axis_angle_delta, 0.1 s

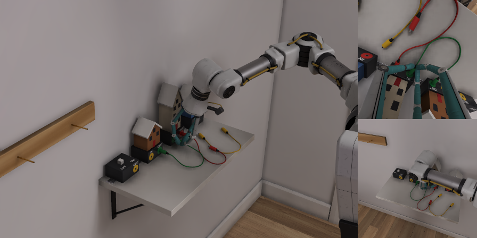R 660 -109 26, 28 3 -96, 6 100 5, 3, tips 0 -16 198, 3 -1 199, -4 2 200. Base. Camera -213 1381 1095, 44 -75 -49, -85 -53 3

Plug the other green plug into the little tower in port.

position: 0.5 -0.1 0.1; rotation: 0.10 -0.98 0.19 0.3; gripper: 1.0; thumb: 0.0 0.9 -0.3; index: -1.5 -0.6 -0.6; middle: 1.6 -1.0 -0.8
base: 0.0 0.0 0.0
